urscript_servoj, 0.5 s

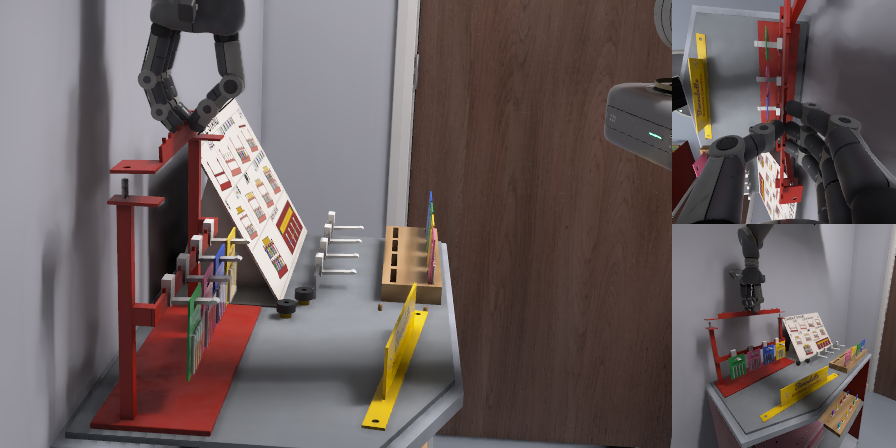R joints -1 40 -5 76 -16 69 -9, 731 -31 342, 8 -2 -100, 97 -24 8, 0, tips 0 -11 175, 30 9 178, 0 10 178, -30 11 178. Torso joints 922. Base. Camera 775 1270 564, -17 -95 -27, -99 17 4
servoj([-0.0111, 0.7029, -0.0827, 1.3331, -0.2856, 1.2068, -0.1589])
rq_move(255)
set_thumb([0.000, -0.011, 0.175])
set_index([0.030, 0.009, 0.178])
set_middle([0.000, 0.010, 0.178])
set_ring([-0.030, 0.011, 0.178])
set_torso([0.922])
set_base([0.000, 0.000, 0.0000])

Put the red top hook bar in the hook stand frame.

servoj([-0.0236, 0.6761, -0.0876, 1.4098, -0.2613, 1.0909, -0.1005])
set_thumb([0.000, 0.003, 0.169])
set_index([0.030, -0.003, 0.172])
set_middle([0.000, -0.001, 0.173])
set_ring([-0.030, 0.000, 0.173])
set_base([0.000, 0.000, -0.0001])
